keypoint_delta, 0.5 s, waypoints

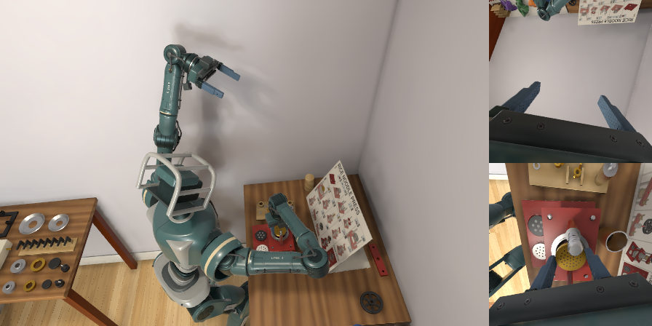R 27 1295 774, 1 100 0, 96 -1 29, 55. L -117 616 920, 82 39 -42, 42 10 90, 110. Base. Camera 2212, -8 73 67, 99 10 0

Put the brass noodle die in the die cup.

R501512501509500503490500497 L500500500 B500500500
